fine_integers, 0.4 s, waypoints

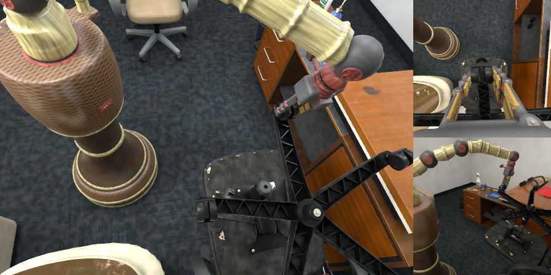R 781 229 1150, -20 18 -96, 66 75 0, 48. Camera 784 -297 1729, -22 45 -87, 82 56 9
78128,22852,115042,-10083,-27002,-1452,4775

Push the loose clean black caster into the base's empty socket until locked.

78136,22966,114961,-10052,-26896,-1374,3864
